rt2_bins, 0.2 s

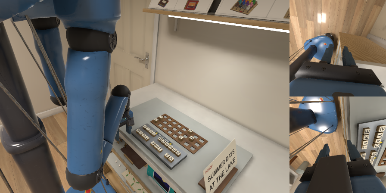R 230 -109 936, 1 -1 -100, 100 1 1, 60. L 249 459 919, 0 0 -100, 100 0 0, 34. Base. Camera -104 -613 1502, 59 63 -51, 75 -66 4

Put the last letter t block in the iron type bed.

0 125 132 128 128 128 128 93 128 128 128 128 128 128 163 128 128 128
